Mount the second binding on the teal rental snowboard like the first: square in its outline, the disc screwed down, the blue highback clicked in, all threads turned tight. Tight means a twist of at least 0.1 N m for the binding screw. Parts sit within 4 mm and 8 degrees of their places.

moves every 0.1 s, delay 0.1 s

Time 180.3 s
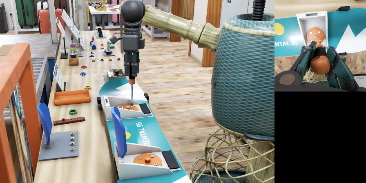C522 R494592531499600500528501596030e497550650

R501505500500553500500e507482502
R501505500500554500500e507482501
R500505499501553500500e507482500
R500505499501553500500e507481498
R500505499501553500500
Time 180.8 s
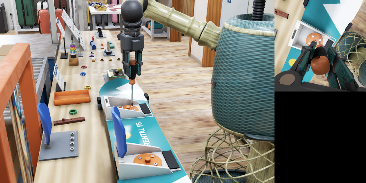C522 R494592531500600499598500520030e502538651

R500505499501553500500
R500505499501553500500
R500505499501553500500e509480497
R500505500501553500500e509481497
R500505500501553499500e510479496
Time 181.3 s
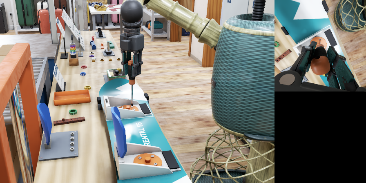C522 R494592531499600500577500436030e507527650

R500505500501553499500e512477495
R500505499501553500500e513477493
R500505499501553500500e513476492
R500505500501553499500e514475491
R500505500501553500500e515475491
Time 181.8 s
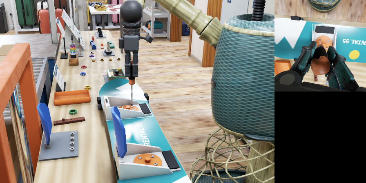C522 R494592531500600500488500401030e513515647

R501505500501552500500
R500505500501553500500
R500505500501553500500
R500505500501553500500
R501505500501549500500
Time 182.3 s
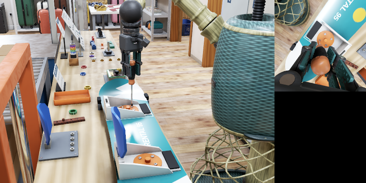C522 R494592531500600499407500464030e526497640

R501505500501531500500e511486490
Re502497496
R500505501500502499500
hold
R501504500
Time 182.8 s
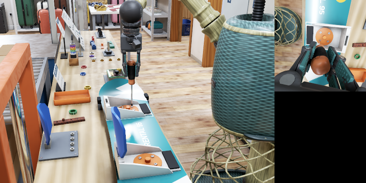C522 R494592531500600499400500501030e529493638

R500499500501496499500
R500494500501489499500
R500493500500473499500
R501497500500457500500
R500500500500450500500
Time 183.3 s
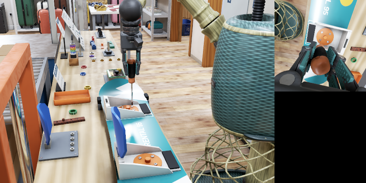C522 R494590531500600500402500480030e527496640

R500500500500449500500e478529513
R500500500499449500500
R500500500499448499500
R500500500500448499500
R500500499500448500500
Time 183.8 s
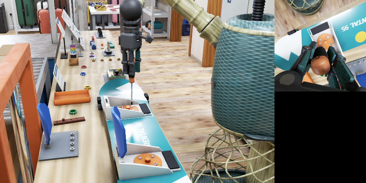C522 R494590531500600500461500408030e516510647

R500500499500449500500e484527506
R501500500500449500500
R500500500500449499500
R500500500500448499500
R500500500499448499500
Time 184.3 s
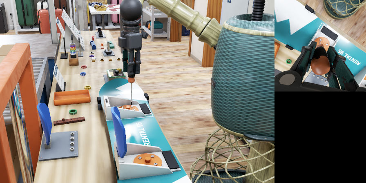C522 R494590531500600500554500416030e508524650

R500500500499448500500e488525503
R501500500500449500500
R501500499500449500500
R500500499500448500500
R500500500500448500500e491522500
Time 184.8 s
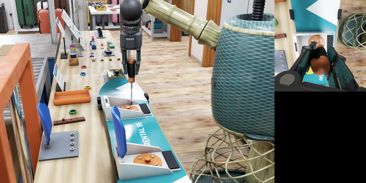C522 R494590531500600500600500509030e502538651

R500500500500449499500
R500500500500449499500
R501500500500449500500e492521498
R501500500500448500500
R499500500500448500500
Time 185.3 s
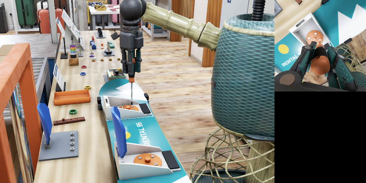C522 R494590531500600500557500582030e498547650

R500500500500452500500
R501500499500470500500
hold
hold
hold
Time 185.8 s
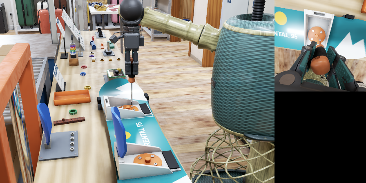C522 R494590531500600500494500600030e496553649

R500501500e499504500
R500503500
R500507500
R501508500500503500500
R501506500500522500500
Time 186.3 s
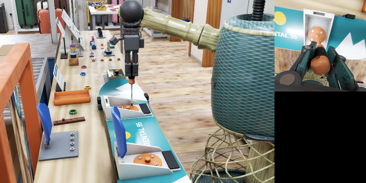C522 R494592531500600500496500600030e496555649

R501505500500542500500e503491501
R500505499500550500500
R500505499500552499500
R500505499500553500500
R500505499500553500500e507482502
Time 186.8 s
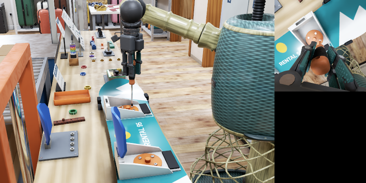C522 R494592531500600500568500573030e498548650

R500505499500553500500e506485501
R500505500500553500500e507483501
R500505500501553500500e507482500
R500505499501552500500e507482499
R500505499501553500500e508480498
